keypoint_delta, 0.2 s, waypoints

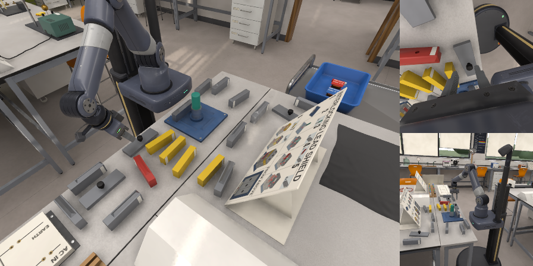R -277 555 531, 26 90 34, -79 0 61, 40. Base. Camera 644, -2 72 70, 100 3 0

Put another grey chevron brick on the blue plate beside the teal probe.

R401500390498500500498500500 B500500500
